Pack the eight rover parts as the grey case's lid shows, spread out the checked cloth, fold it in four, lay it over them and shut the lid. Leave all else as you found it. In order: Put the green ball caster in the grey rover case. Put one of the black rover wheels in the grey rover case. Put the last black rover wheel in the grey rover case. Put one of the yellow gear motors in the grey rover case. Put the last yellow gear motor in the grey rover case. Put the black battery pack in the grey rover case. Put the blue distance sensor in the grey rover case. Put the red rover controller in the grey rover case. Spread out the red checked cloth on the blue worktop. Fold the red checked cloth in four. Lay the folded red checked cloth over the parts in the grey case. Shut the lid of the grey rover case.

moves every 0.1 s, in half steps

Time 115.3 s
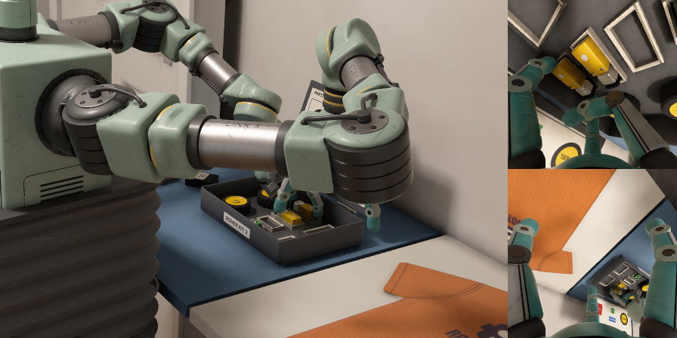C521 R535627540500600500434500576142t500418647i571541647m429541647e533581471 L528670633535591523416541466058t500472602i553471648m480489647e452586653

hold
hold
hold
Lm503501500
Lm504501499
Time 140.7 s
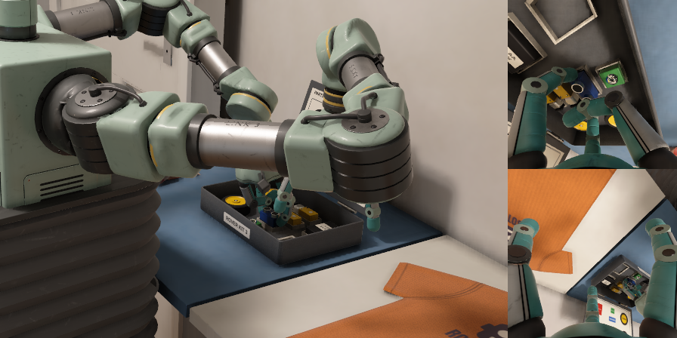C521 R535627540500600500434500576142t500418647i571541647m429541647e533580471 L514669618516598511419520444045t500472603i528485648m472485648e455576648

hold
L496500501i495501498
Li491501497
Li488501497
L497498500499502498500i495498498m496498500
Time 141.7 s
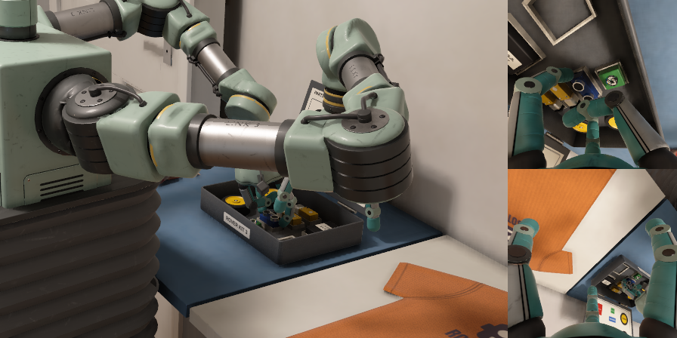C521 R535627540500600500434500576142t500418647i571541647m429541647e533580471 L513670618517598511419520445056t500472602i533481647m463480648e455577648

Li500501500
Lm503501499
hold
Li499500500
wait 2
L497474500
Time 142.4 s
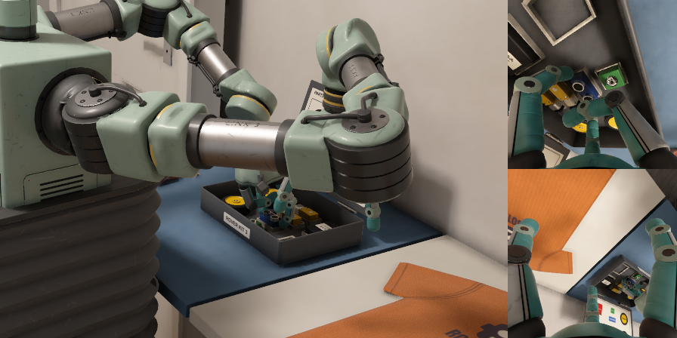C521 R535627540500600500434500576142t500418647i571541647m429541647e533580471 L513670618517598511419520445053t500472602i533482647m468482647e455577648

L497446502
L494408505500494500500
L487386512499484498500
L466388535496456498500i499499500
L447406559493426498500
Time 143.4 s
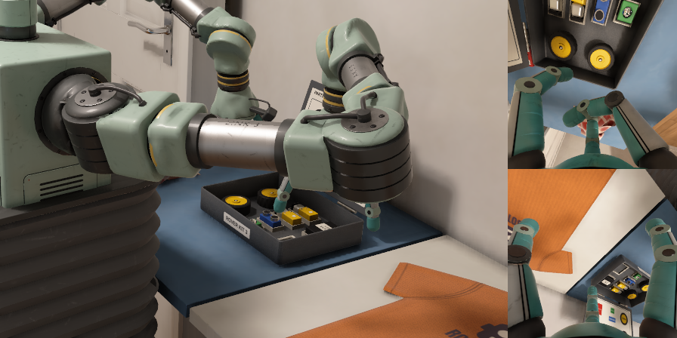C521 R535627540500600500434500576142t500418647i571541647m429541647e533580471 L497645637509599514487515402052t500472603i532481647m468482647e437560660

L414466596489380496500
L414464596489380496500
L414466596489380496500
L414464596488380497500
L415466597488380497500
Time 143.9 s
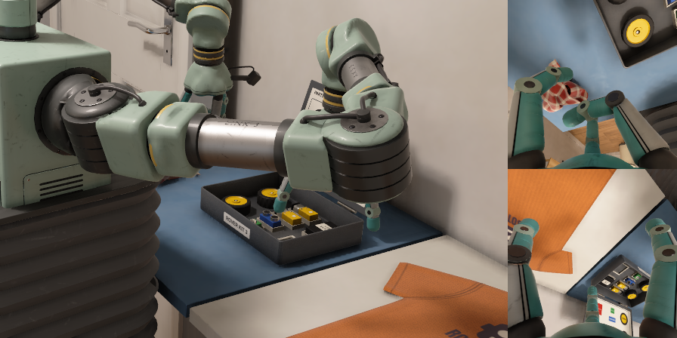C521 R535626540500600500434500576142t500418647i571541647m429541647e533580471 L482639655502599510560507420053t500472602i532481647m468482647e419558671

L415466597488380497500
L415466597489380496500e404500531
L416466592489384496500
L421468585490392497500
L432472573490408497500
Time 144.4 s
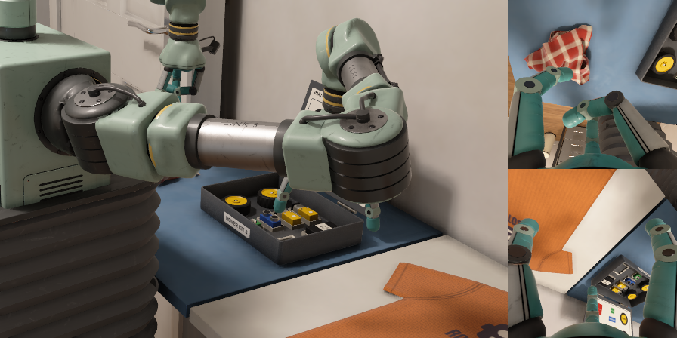C521 R535626540500600500434500576142t500418647i571541647m429541647e533581471 L467633672500600503598501483053t500472602i532481647m468482647e400558678

L445478560492424499500
L464486539494450499500
hold
L490494507
hold
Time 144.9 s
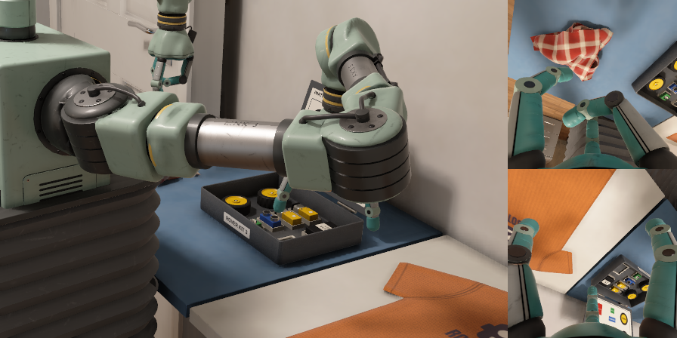C521 R535626540500600500434500576142t500418647i571541647m429541647e533581471 L461631679500600500599500510052t500472602i532481647m468482647e392559680

hold
L497498500
B500500499
B499502493
B498504482
B496507467
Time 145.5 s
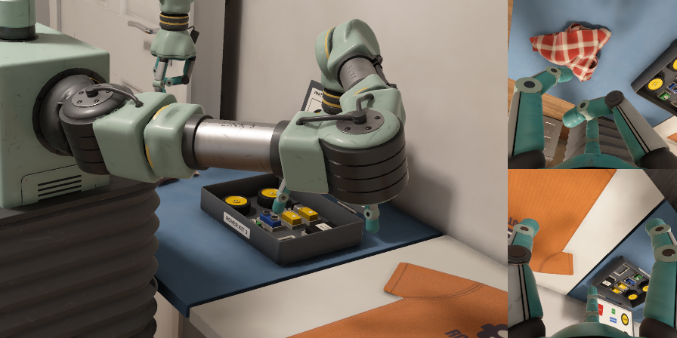C521 R534627538500600500436500577142t500418647i571541647m429541647e531580469 L464631678500600500600500508052t500472602i532481647m468482647e394559680

B494510454
B493514442
B492516433
B491517425
B490518421
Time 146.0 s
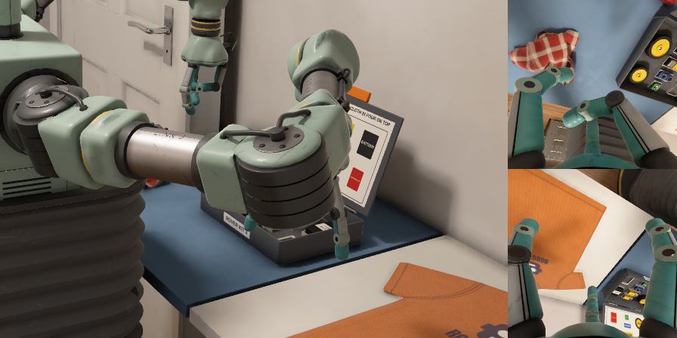C521 R522626516500600500453500588142t500418647i571541647m429541647e505580449 L482631667500600500599500488053t500472602i532481647m468482647e414559684

B491519418
B491519419
B491518422
B491517428
B492515435
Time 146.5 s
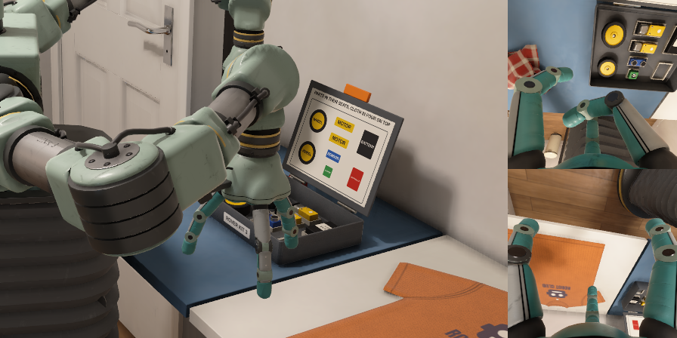C521 R501626491500600500479500598142t500418647i571541647m429541647e466581431 L502631648500600500592500461053t500472602i532481647m468482647e442559682

B494512446
B495509458
B496507472
B498503486
hold
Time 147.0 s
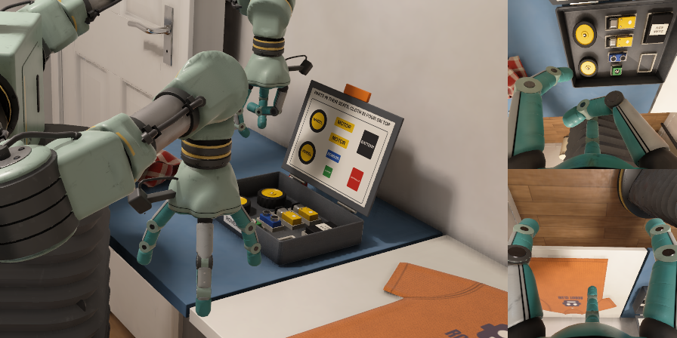C521 R488626481500600500492500600142t500418647i571541647m429541647e445581427 L510631636500600500586501449052t500472603i532481647m468482647e455559678

hold
hold
hold
hold
hold
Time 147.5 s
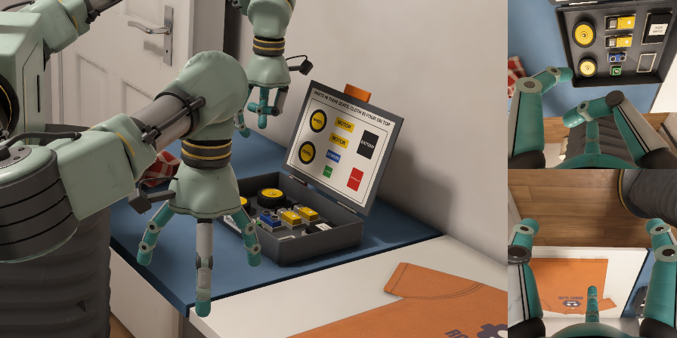C521 R488626481500600500492500600142t500418647i571541647m429541647e446581426 L510631636500600500586500450053t500472602i532481647m468482647e455559678

hold
hold
L492504516498486501500
L485508533496470501500
L476516558492450503500
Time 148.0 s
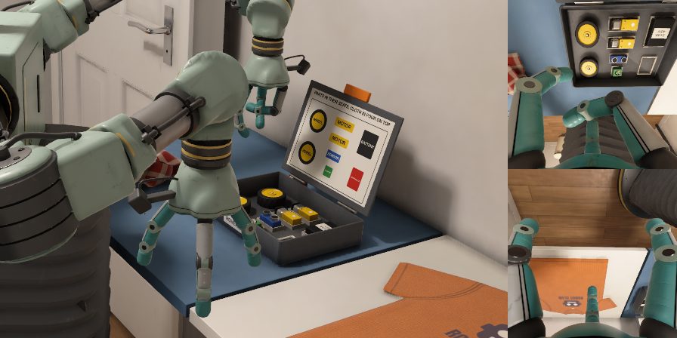C521 R488627481500600500492500600142t500418647i571541647m429541647e446581426 L509631639499600499590500456053t500472602i532481647m468482647e454560679

L469524575490432503500
L462530593488416504500
L457534604488406504500
L455536610488398507500
L456538612488396507500
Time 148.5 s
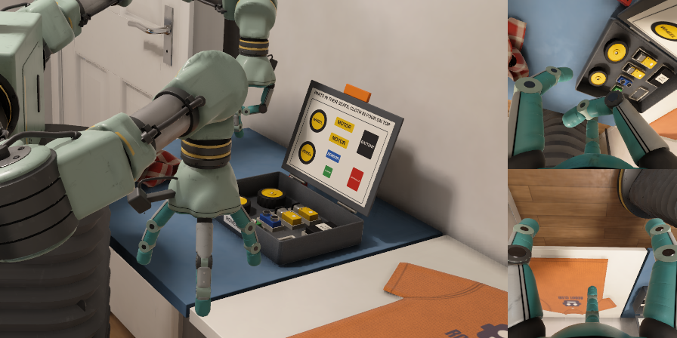C521 R488626481500600500492500600142t500418647i571541647m429541647e446581426 L503637656499600491599502510053t500472602i532481647m468482647e442567691

L465540608488394507500
L480542601486394505500
L506546590486394505500e469540523
L532548581486394505500
L557552567486396505500
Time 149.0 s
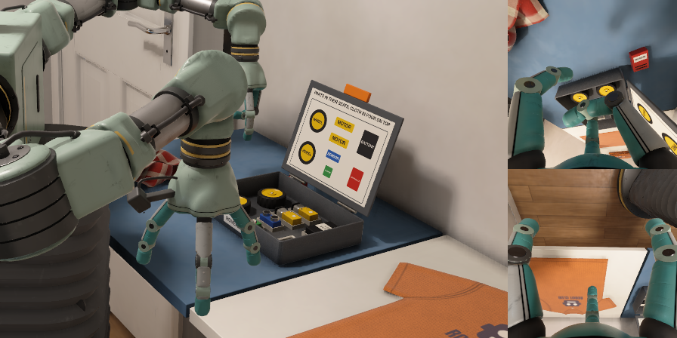C521 R488626481500600500492500600142t500418647i571541647m429541647e446581426 L503646674504598483570509570052t500472602i532481647m468482647e432576699

L577554560486396505500
L588554552486396505500
L591554550486396505500
L588552545488402504500
L580548541490410503500
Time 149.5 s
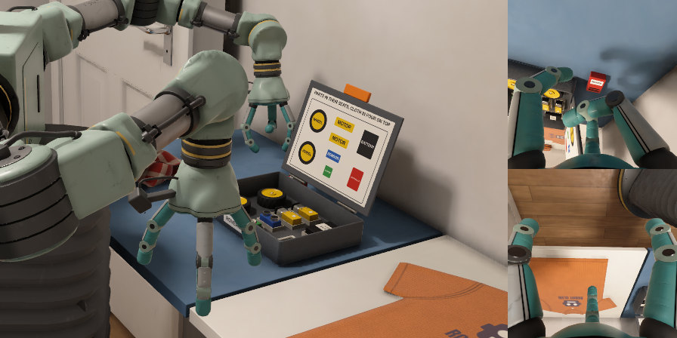C521 R488626481500600500492500600142t500418647i571541647m429541647e446581426 L519657683513597480512518598053t500472602i532481647m468482647e441583695

L565538534491426502500
L551528525494444502500
L532516516496464501500
hold
hold
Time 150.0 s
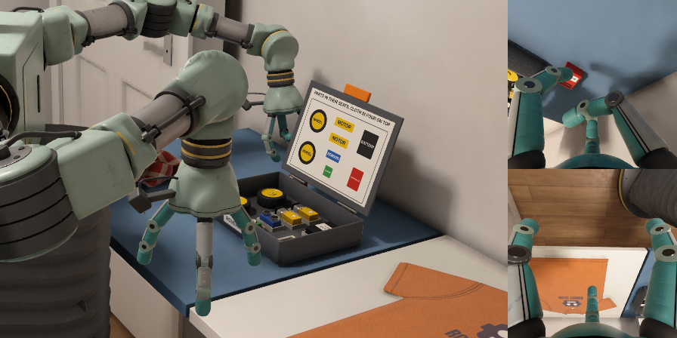C521 R488626481500600500492500600142t500418647i571541647m429541647e446581426 L528661687518597481482522596053t500472602i532481647m468482647e449588691

hold
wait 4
L498498497
hold
hold
hold
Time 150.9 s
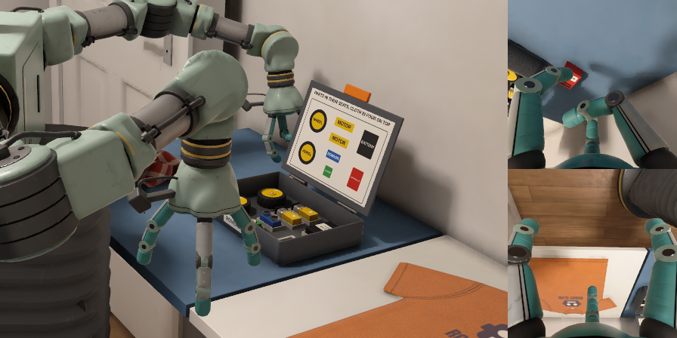C521 R488626481500600500492500600142t500418647i571541647m429541647e446581426 L528662687518597481481522596053t500472602i532481647m468482647e449588691

hold
Li510495500m508504500
Li511494501m505503502
Li511494501m505503502
Li510494499m505503501
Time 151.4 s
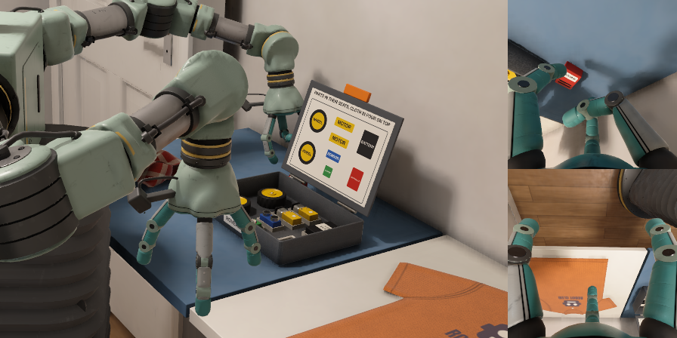C521 R488626481500600500492500600142t500418647i571541647m429541647e446581426 L528662687518597481481522596056t500472602i542476648m473484648e449588691

Lm505503501
Lm505503501
Lm506503501
Lm507504499
Lm508505498
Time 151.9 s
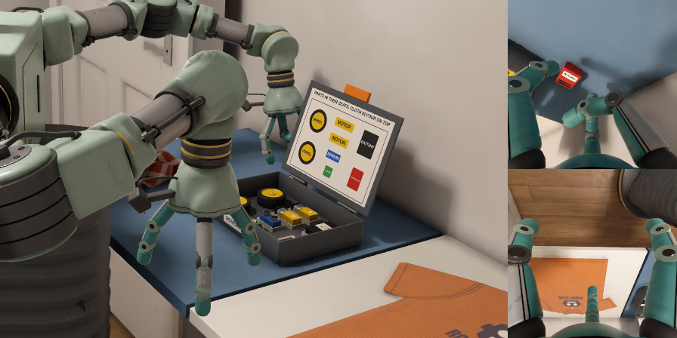C521 R488626481500600500492500600142t500418647i571541647m429541647e446581426 L528662687518597481481522596055t500472603i549472646m480489650e449588691

Lm509505498
Lm508505498
Lm508504498
Lm507504498
hold
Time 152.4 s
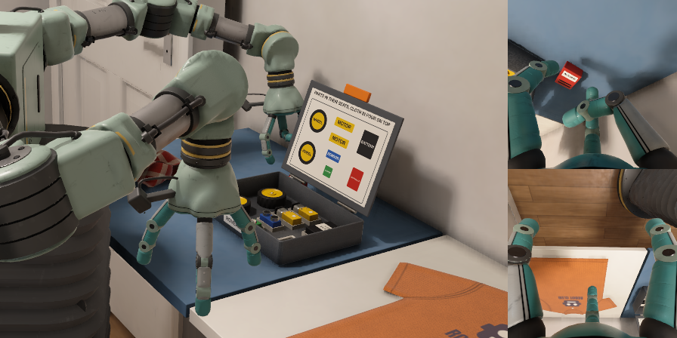C521 R488626481500600500492500600142t500418647i571541647m429541647e446581426 L528662687518597481481522596047t500472602i549472646m492495646e449588691

L498498497
L504510489
L512526476
L519540466
L525548459
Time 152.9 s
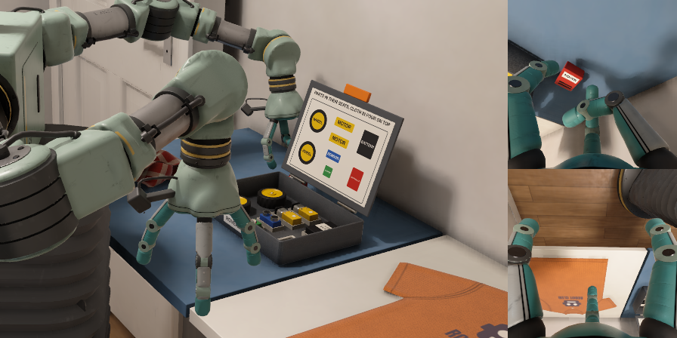C521 R488626481500600500492500600142t500418647i571541647m429541647e446581426 L529665685518597481481522596044t500472602i549472646m495497646e451589690

L523544461
L521534465
L512520476
hold
L501502494
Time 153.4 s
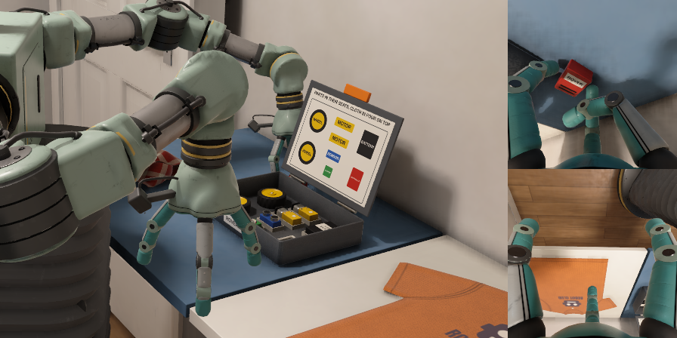C521 R488626481500600500492500600142t500418647i571541647m429541647e446581426 L533671679518597481481522596044t500472602i549472646m495497646e455593686

hold
hold
hold
Li492505500m503502497
Li489507500
Li489506500
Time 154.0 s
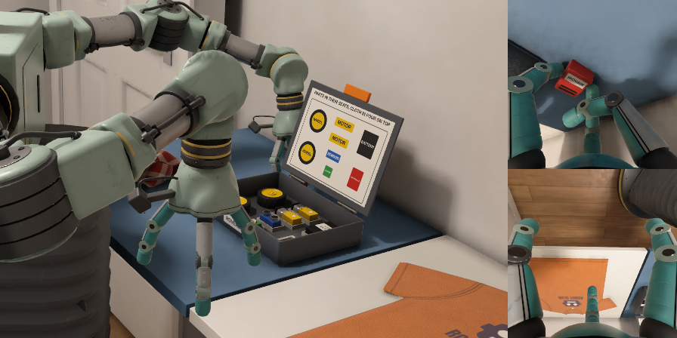C521 R488626481500600500492500600142t500418647i571541647m429541647e446581426 L534671679518597481481522596037t500472602i542476646m497499643e455593686

Li491505500
Li490505500m502500499
Li490506499m504499498
Li489506499m506498498
Li489506498m508496497
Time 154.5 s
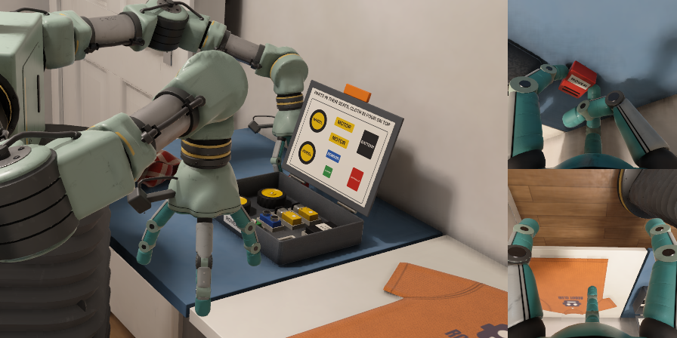C521 R488626481500600500492500600142t500418647i571541647m429541647e446581426 L533671679518597481481522596035t500472602i538478647m495500643e455593686

Lm510495496
Lm511496495
hold
hold
L496490501
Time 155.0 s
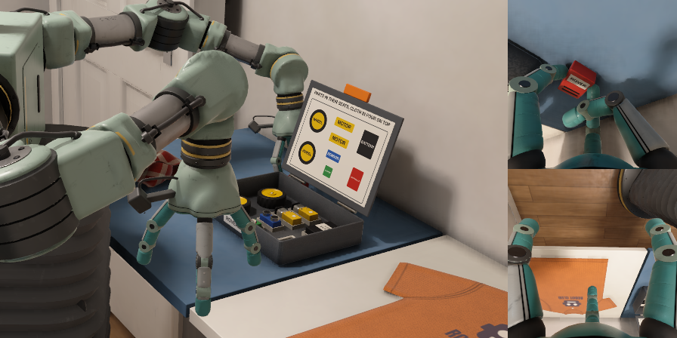C521 R488626481500600500492500600142t500418647i571541647m429541647e446581426 L534671679518597481481522596034t500472602i538478647m497500642e455593686

L492482506
L484472519
L475462531
L468456544
L466452548
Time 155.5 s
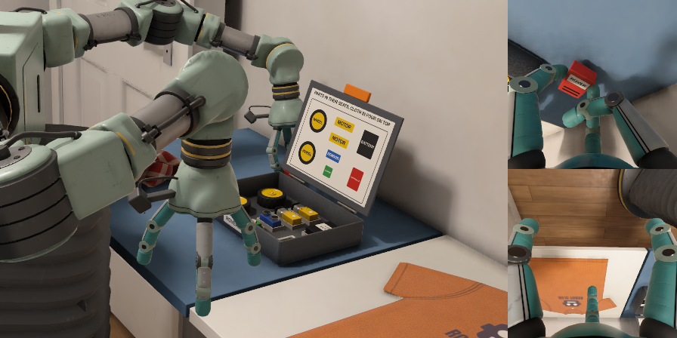C521 R488626481500600500492500600142t500418647i571541647m429541647e446581426 L530666684518597481481522596034t500472602i538478647m497500642e452591689

L471464539
L482476523
hold
hold
hold
L497496500
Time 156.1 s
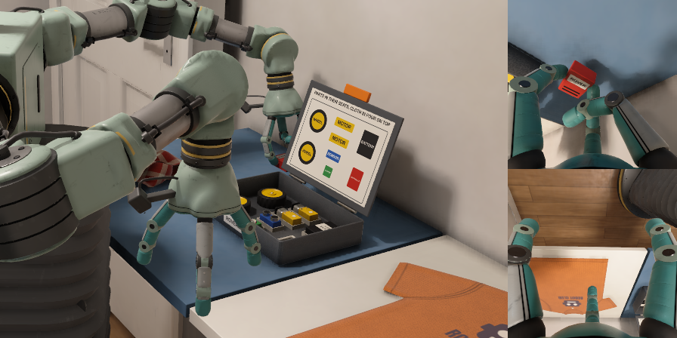C521 R488626481500600500492500600142t500418647i571541647m429541647e446581426 L528663687518597481481522596034t500472602i538478647m497500642e449589691

L493494498
L480484490500508500500e489488506
L464468482500518500500e475474513
L439448468500532500500
L418436453498544501500
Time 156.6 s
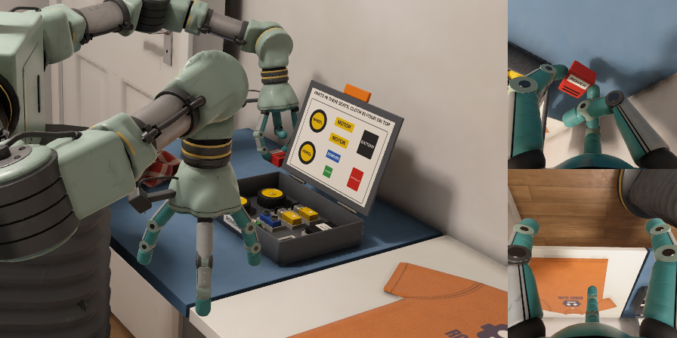C521 R488626481500600500492500600142t500418647i571541647m429541647e446581426 L523658685516597480490522597034t500472602i538478647m497500642e445586693

L402430431498556501500
L395434408500562503500
L399444386500566503500
L408456369500568503500
L435468354500570503500
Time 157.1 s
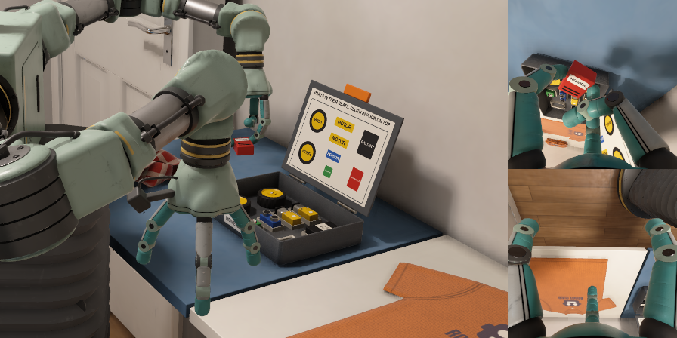C521 R488626481500600500492500600142t500418647i571541647m429541647e446581426 L504648666506597475529522593034t500472602i538478647m497500642e434579699

L467478343500572503500
L506488339500570503500e597472443
L536496339500568503500e623472421
L557500341498566501500
L567504341498564501500
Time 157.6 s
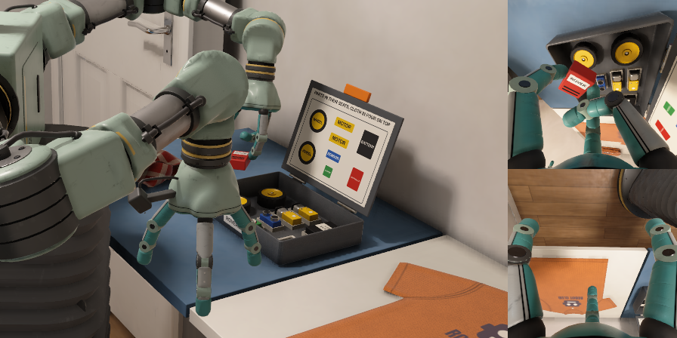C521 R488626481500600500492500600142t500418647i571541647m429541647e446581426 L507646637494597476566523572034t500472602i538478647m497500642e449575689

L570504342498564501500
L571506343498564501500
L572514345498564501500
L572526352498564501500
L570544369498562501500
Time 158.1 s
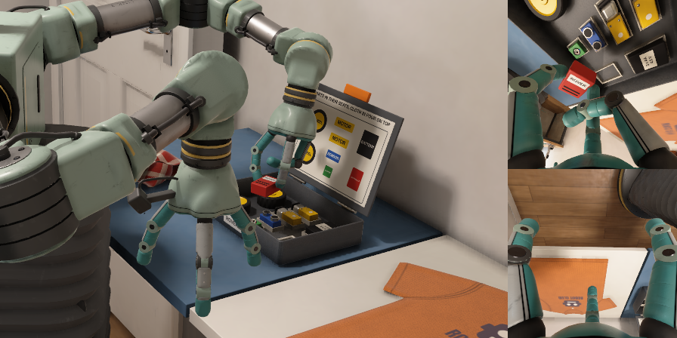C521 R488626481500600500492500600142t500418647i571541647m429541647e446581426 L520649609482596480589524539034t500472602i538478647m497500642e473575664

L562558392497558500500
L549560419499548498500
L537554443499536498500
L522534466499524498500
L511518482
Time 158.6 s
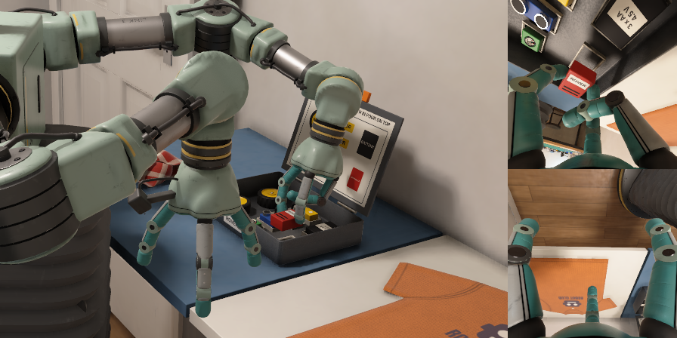C521 R488627481500600500492500600142t500418647i571541647m429541647e446580426 L529659595477596485596525514034t500472602i538478647m497500642e484583642

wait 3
L497498502
hold
hold
L498512504502498499500
L499528506
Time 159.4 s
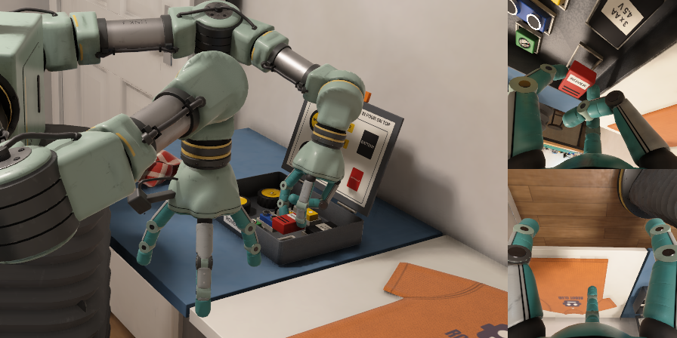C521 R488626481500600500492500600142t500418647i571541647m429541647e446581426 L529661595478596485596524512034t500472602i538478647m497500642e485584640

L499540506
L499544506
L498540504
L497532502
L497520502
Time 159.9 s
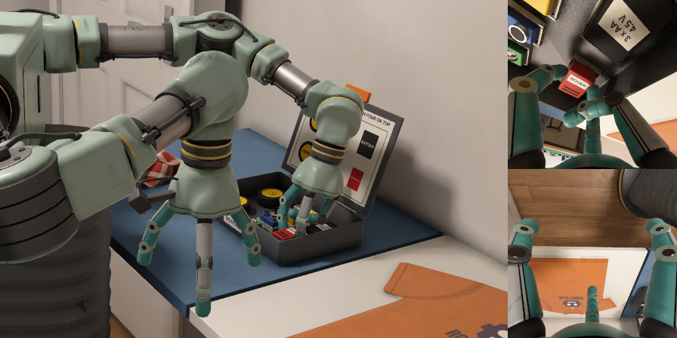C521 R488627481500600500492500600142t500418647i571541647m429541647e446581426 L530668595478596485596524513035t500472602i538477647m497500642e485589639

hold
hold
hold
hold
Li508496500m495497504
Li512494500m494497504
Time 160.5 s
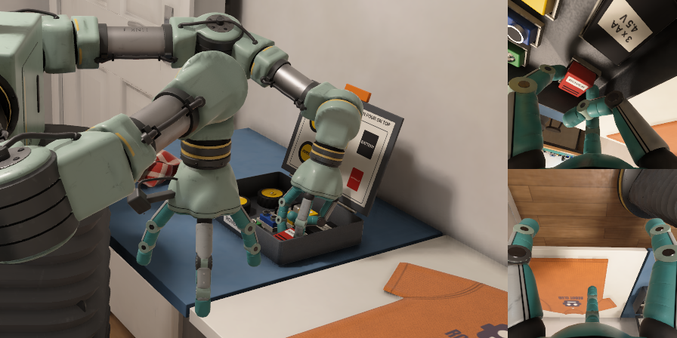C521 R488627481500600500492500600142t500418647i571541647m429541647e446580426 L529669595478596486596524513036t500472602i539476647m496498643e485590639

L497502502i513494500m494497504
Li505497500m494497504
Li497501500m495499503
Li494503500m497501501
Lm500503499
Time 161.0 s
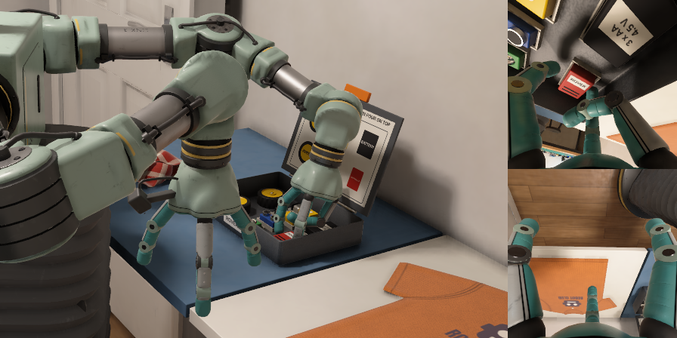C521 R488626481500600500492500600142t500418647i571541647m429541647e446581426 L529669595478596485596524513045t500472603i546472647m491495647e485590639

Lm502505497
Lm502505496
Lm502505496
Lm502505497
Li499500500m500503499
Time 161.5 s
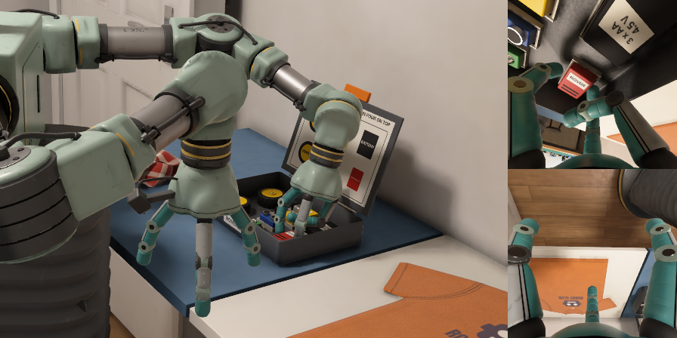C521 R488626481500600500492500600142t500418647i571541647m429541647e446581426 L529669595478596485596524513040t500472602i544474647m496499643e485590639

Lm498501502
Lm497499503
Lm497498503
L498492501m496497504
L499486498m495496503
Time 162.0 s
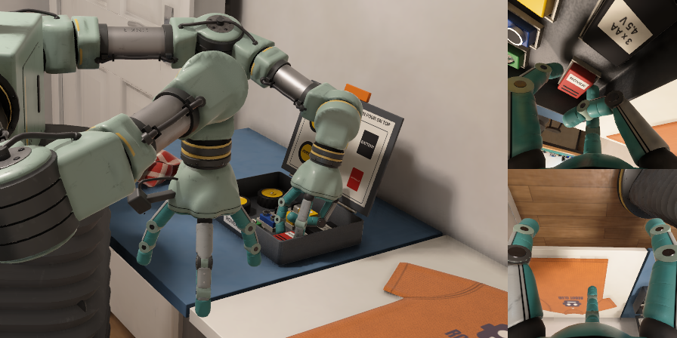C521 R488627481500600500492500600142t500418647i571541647m429541647e446581426 L530669595478596485596524513041t500472602i543474647m494498646e485590639

L499468498
L497446500m497498500
L496418505500504500500m499501498
L493398518500510497500m502503497
L486392545503526490500i501500500m503502498
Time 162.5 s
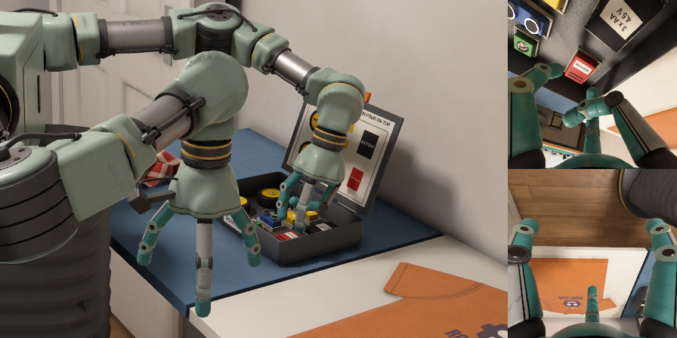C521 R488627481500600500492500600142t500418647i571541647m429541647e446581426 L530659595478597486596524512043t500472602i543474647m491496646e485584640

L480396577504542482500m503501500
L473408605505558476500
L469418620505568474500i501500499
L467428624508570474500
L467434621508570474500
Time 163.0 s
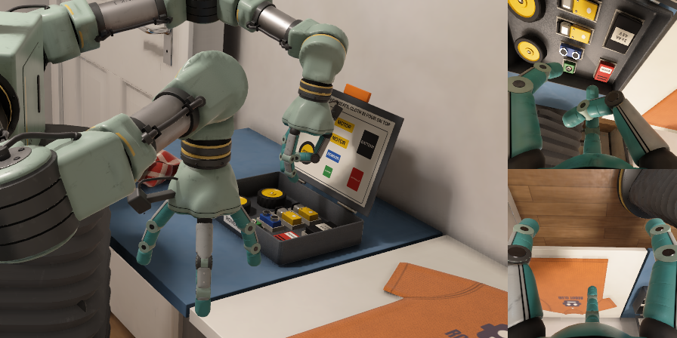C521 R488626481500600500492500600142t500418647i571541647m429541647e446580426 L526643613488599494597510479041t500472602i544474647m494497646e476569655

L471442606508560477500i501500500
L475452588506550481500
L483468557503534488500
L489482533
hold
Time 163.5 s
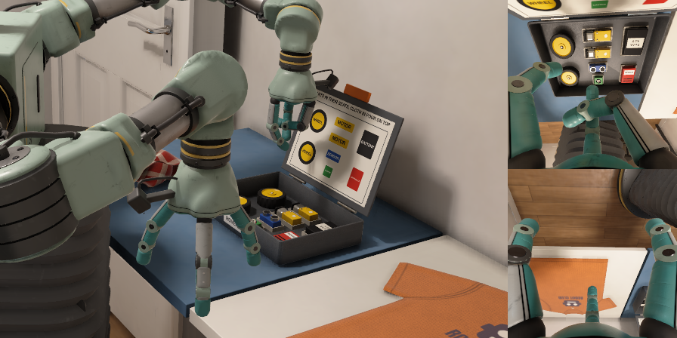C521 R488626481500600500492500600142t500418647i571541647m429541647e446581426 L523635628499600500587500450042t500472602i545474647m494497646e466562668

hold
L497496502
hold
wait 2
L497498502
L498498504
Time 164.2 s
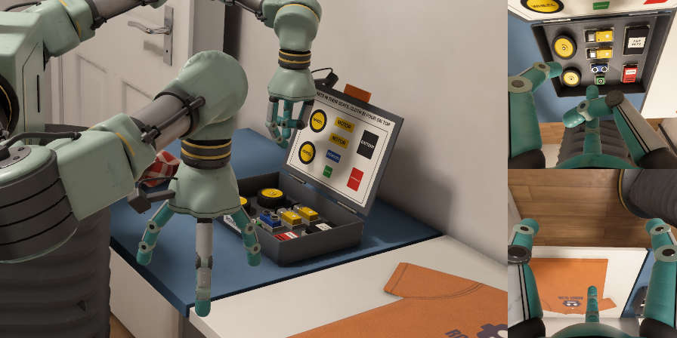C521 R488626481500600500492500600142t500418647i571541647m429541647e446581426 L522634629500600500586500449042t500472602i545474647m494497646e465562668

hold
hold
hold
B500501500
B497507504
B492518510
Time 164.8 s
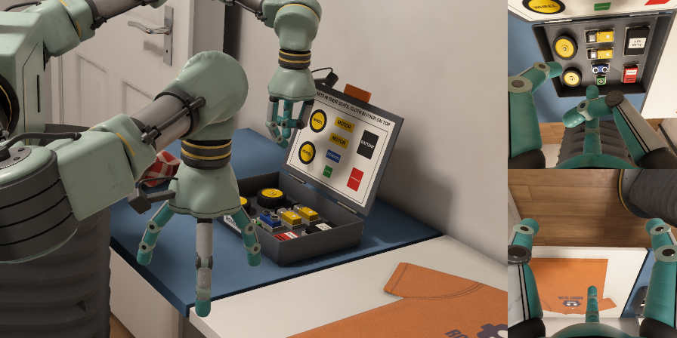C521 R488627481500600500491500600142t500418647i571541647m429541647e446581427 L522634630499600500586501449042t500472602i545474647m494497646e464562670

B487531518
B482543524
B477552530
B473558534
B472561536
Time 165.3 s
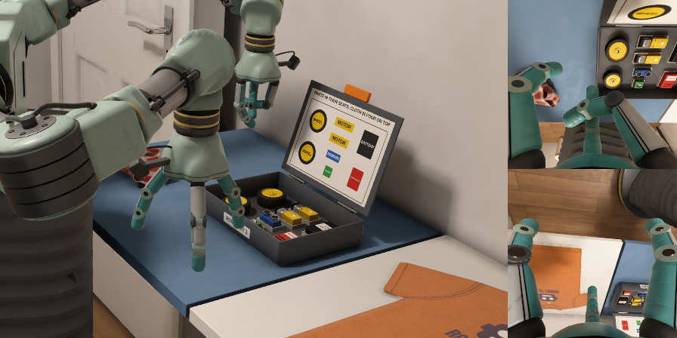C521 R483626512500600500483500598142t500418647i571541647m429541647e446580453 L504634663500600500590500457042t500472602i545474647m494497646e443562696

B473560535
B475556533
B478549529
B483540523
B488528516
